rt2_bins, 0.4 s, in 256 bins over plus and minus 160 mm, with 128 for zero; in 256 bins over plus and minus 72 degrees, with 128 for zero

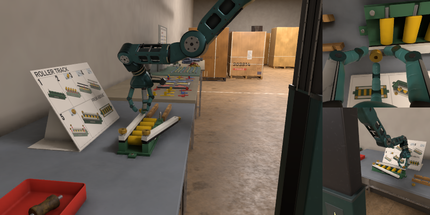R 501 -183 81, 0 1 -100, 64 77 1, 37, tips 0 -27 153, 23 13 152, -23 14 152. Base. Camera 346 901 349, 7 -97 -23, -100 -7 0

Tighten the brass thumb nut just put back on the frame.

0 128 128 128 128 129 211 191 128 128 128 128 128 128 128 128 128 128 128 128
